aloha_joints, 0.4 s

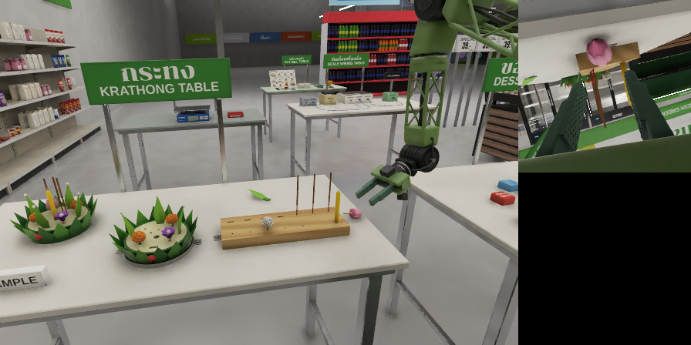R joints 19 64 122 75 64 -6, 674 11 59, 3 91 -41, -100 3 0, 47. Torso joints 816. Base. Camera 63 678 490, 83 -42 -36, -46 -89 -3
[0.332, 1.111, 2.125, 1.316, 1.120, -0.101, 0.45, 0.816, 0.000, 0.000, 0.000]

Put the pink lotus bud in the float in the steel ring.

[0.309, 1.141, 2.115, 1.340, 1.124, -0.126, 0.45, 0.816, 0.000, 0.000, 0.000]
